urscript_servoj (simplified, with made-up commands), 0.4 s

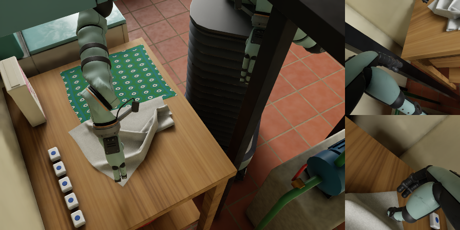R joints 49 38 -45 68 70 -53 16, 612 -203 36, 0 0 -100, 88 47 0, 30, tips 13 18 104, 18 61 105, 3 60 105. L joints 8 5 -53 143 87 153 154, 276 51 144, 0 0 -100, -100 0 0, 81, tips 13 10 103, 18 -89 104, 3 -89 105. Torso joints 258. Camera 904 21 783, -54 -16 -83, -28 96 0
right: servoj([0.8583, 0.6707, -0.7830, 1.1871, 1.2175, -0.9321, 0.2740])
right: rq_move(159)
right: set_thumb([0.013, 0.018, 0.104])
right: set_index([0.018, 0.061, 0.105])
right: set_middle([0.003, 0.060, 0.105])
left: servoj([0.1398, 0.0857, -0.9201, 2.4939, 1.5219, 2.6642, 2.6853])
left: rq_move(0)
left: set_thumb([0.013, 0.010, 0.103])
left: set_index([0.018, -0.089, 0.104])
left: set_middle([0.003, -0.089, 0.105])
set_torso([0.258])

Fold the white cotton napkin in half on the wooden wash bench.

right: servoj([0.8516, 0.6405, -0.7848, 1.1135, 1.2451, -0.8807, 0.1795])
right: rq_move(157)
right: set_thumb([0.013, 0.017, 0.105])
right: set_index([0.017, 0.061, 0.105])
